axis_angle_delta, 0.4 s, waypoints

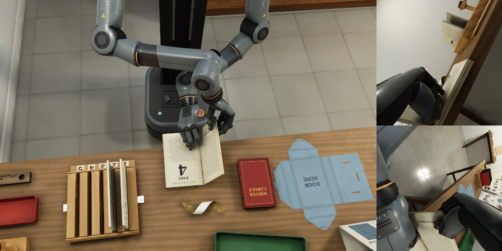R 561 79 976, 51 -24 -82, -18 91 -38, 0, tips 19 43 121, 25 59 124, 6 58 124, -13 57 121. L 583 15 880, 65 32 -69, -76 26 -59, 0, tips 24 -44 80, 24 -59 127, 6 -44 75, -13 -40 67. Base. Camera 1006 -71 1975, -41 6 -91, 3 100 5

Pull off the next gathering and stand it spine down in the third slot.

right position: 0.4 0.7 1.6; rotation: 0.04 0.93 -0.36 4.0; thumb: 0.3 2.9 -1.6; index: -0.2 -2.1 -1.0; middle: 0.0 -0.8 -0.4; ring: 0.0 -0.1 -0.1
left position: 0.0 0.0 -1.6; rotation: 0.27 0.95 -0.12 2.0; thumb: -0.1 0.0 -0.1; index: -0.2 2.0 -0.7; middle: 0.0 0.0 0.0; ring: 0.0 0.0 0.0
base: 0.0 0.0 0.0
